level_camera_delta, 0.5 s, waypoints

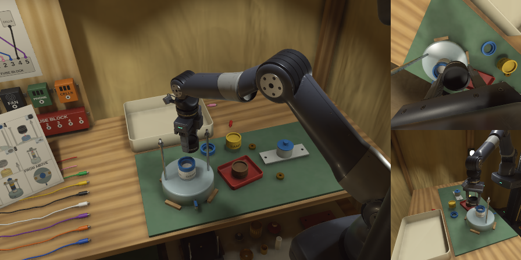R -56 780 875, 0 100 0, 40 0 91, 57. Base. Camera 1761, -3 64 77, 100 5 0

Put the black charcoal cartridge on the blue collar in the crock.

R486495457500500500491
